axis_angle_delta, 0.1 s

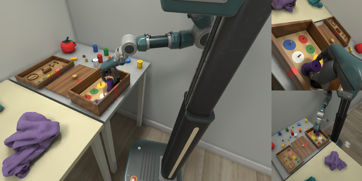R 316 -141 79, -2 1 -100, 99 10 -1, 19, tips 15 23 124, 15 67 125, 6 45 62, -10 42 56, -22 42 51. Base. Camera 86 416 550, 12 -73 -67, -98 -18 3

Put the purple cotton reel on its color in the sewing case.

position: 0.0 0.0 -0.6; gripper: 0.4; thumb: 0.1 1.5 -0.3; index: 0.2 -1.4 -0.3; middle: 0.0 -0.1 0.1; ring: 0.0 0.0 0.0; little: 0.1 -0.1 0.1
base: 0.0 0.0 0.0
